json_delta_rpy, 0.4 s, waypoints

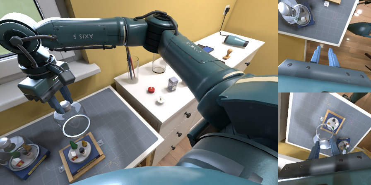R 435 -27 233, 0 0 -100, -62 78 0, 32. L 346 256 197, 0 0 -100, -100 -3 0, 26. Base. Camera 94 -50 530, 57 -44 -69, -61 -79 0

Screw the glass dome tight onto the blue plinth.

{"right": {"position": {"x": -48.6, "y": 33.7, "z": 16.2}, "rotation": {"roll": 0.3, "pitch": 0.2, "yaw": 12.2}, "grip": 0.00}, "left": {"position": {"x": 0.0, "y": 0.1, "z": -0.1}}}
